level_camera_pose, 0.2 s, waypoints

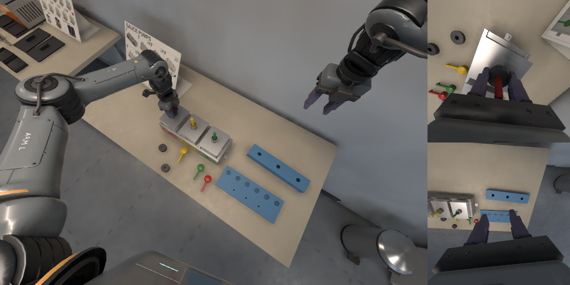R 304 405 273, 0 100 1, 94 0 -34, 46. L -201 698 436, 0 100 0, 29 0 96, 42. Base. Head 19 69. Camera 864, 0 93 36, 100 0 0
R576601318500600501594500466046 L450674359500600500529500596042 B500500500 E500500

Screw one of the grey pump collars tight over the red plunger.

L450674359500600500567500575034 E500499
